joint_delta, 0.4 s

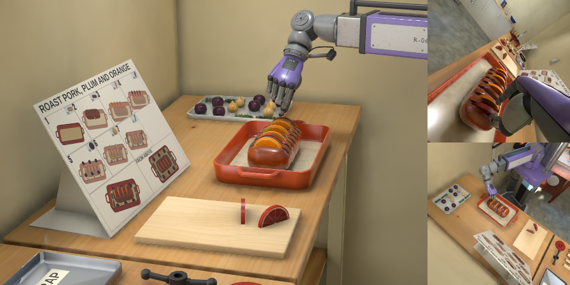R joints 1 90 48 40 -89 -108, 581 108 114, 20 6 -98, -21 98 2, 6, tips 15 30 122, 15 66 123, 6 36 83, -8 30 73, -18 32 66. Torso joints 672. Base. Camera -222 1684 648, 51 -79 -33, -84 -54 -2

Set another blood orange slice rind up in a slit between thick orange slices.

R500504500500496503501t500500500i500499500m500501503r499502505l501500505 B500500500
